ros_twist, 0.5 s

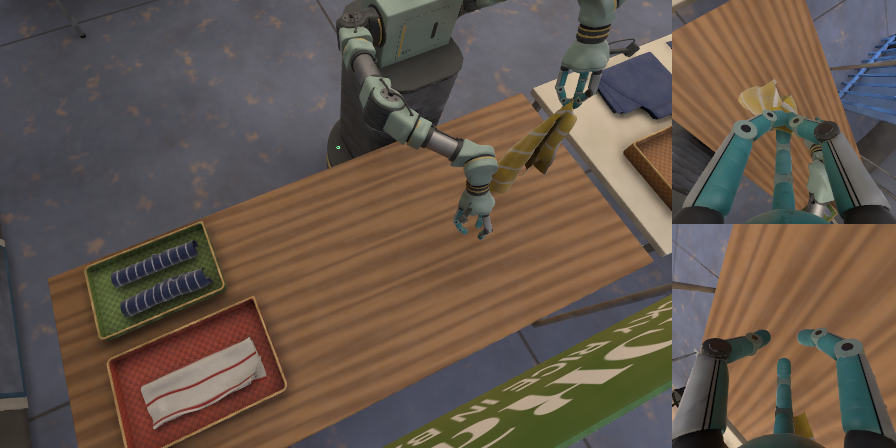R 735 -143 145, 47 -1 -88, -88 0 -47, 36, tips 0 -26 147, 23 13 147, -23 13 147. L 602 112 435, 42 0 -91, 91 0 42, 0, tips 0 8 148, 7 0 147, -8 -5 148. Base. Camera 933 -688 1203, -34 16 -93, 42 91 1

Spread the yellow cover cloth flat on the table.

right_twist: {linear: {x: 0.000, y: 0.000, z: 0.000}, angular: {x: 0.00, y: 0.00, z: 0.00}}
right_gripper: {position: 0.036}
right_thumb: {thumb_x: 0.000, thumb_y: 0.000, thumb_z: 0.000}
right_index: {index_x: 0.000, index_y: 0.000, index_z: 0.000}
right_middle: {middle_x: 0.000, middle_y: 0.000, middle_z: 0.000}
left_twist: {linear: {x: 0.000, y: 0.000, z: 0.000}, angular: {x: 0.00, y: 0.00, z: 0.00}}
left_gripper: {position: 0.021}
left_thumb: {thumb_x: 0.000, thumb_y: 0.000, thumb_z: 0.000}
left_index: {index_x: 0.000, index_y: 0.000, index_z: 0.000}
left_middle: {middle_x: 0.000, middle_y: 0.000, middle_z: 0.000}
cmd_vel: {linear: {x: 0.000, y: 0.000}, angular: {z: 0.000}}
